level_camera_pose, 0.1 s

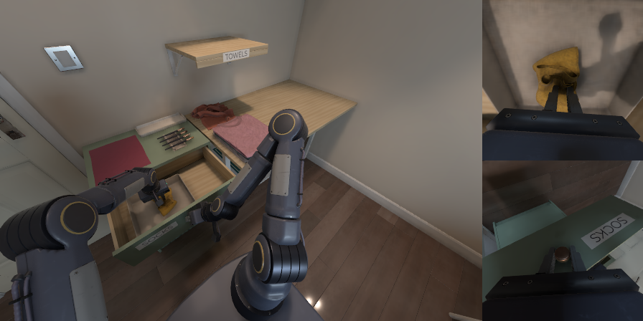R -202 639 301, -68 71 18, -67 -50 -55, 27. L -387 682 414, -12 98 17, -83 0 -56, 16. Base. Head -40 45. Camera 724, 0 71 70, 100 0 0
R449660325432571518433450445027 L403670353488598517417500444016 B500500500 E500500

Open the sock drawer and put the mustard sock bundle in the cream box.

R450660325432571518433450445000 L403672354
